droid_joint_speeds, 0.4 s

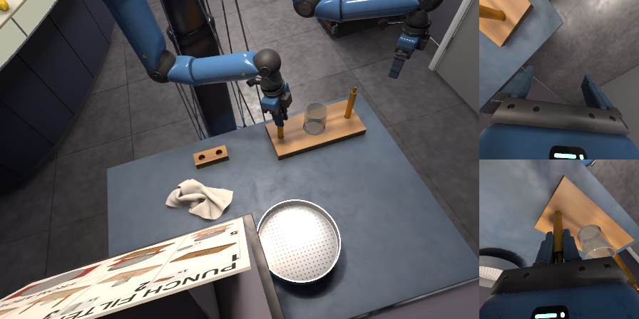R joints -42 -3 104 -3 -92 17, 363 28 130, 16 7 -98, -42 91 0, 19. L joints 30 16 89 0 -105 -12, 470 441 172, 0 0 -100, -31 95 0, 94. Torso joints 845. Base. Camera 840 -360 886, -49 21 -84, 58 80 -13

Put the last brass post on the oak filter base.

[0.00, 0.00, -0.08, 0.00, 0.08, 0.00, 0.90, 0.00, 0.00, 0.00, 0.00, 0.00, 0.00, 0.00, 0.000, 0.000, 0.000, 0.000]
